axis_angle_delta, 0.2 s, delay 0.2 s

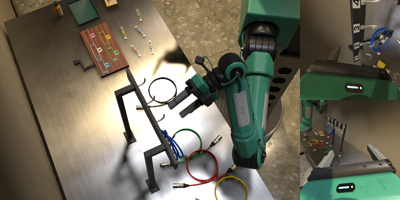R 465 -34 477, 25 96 -12, 89 -17 43, 110. L 339 616 498, 68 57 -46, -52 -6 -85, 60. Camera 297 1076 1505, 12 -43 -90, -98 -18 -4

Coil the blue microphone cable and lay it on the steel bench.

right position: 0.0 0.0 0.0; rotation: 0.70 -0.64 -0.32 0.1
left position: -2.6 1.7 -4.3; rotation: -0.85 -0.18 0.49 21.9; gripper: 5.4
